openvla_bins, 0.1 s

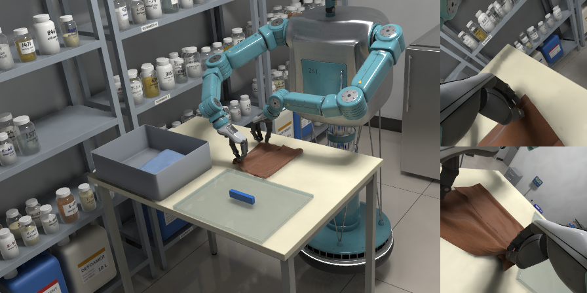R 73 41 1973, 11 89 45, 76 22 -62, 0, tips 16 43 122, 20 56 124, 4 53 122. L 177 -32 2104, 11 89 44, 76 21 -62, 13, tips 15 -33 125, 21 -61 126, 4 -61 125. Base. Camera 953, -12 -89 -44

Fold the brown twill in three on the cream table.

128 128 128 128 128 128 0 128 128 128 128 128 128 128 128 128 127 130 130 128 128 128 52 128 125 128 128 130 128 128 131 128 128 128 128
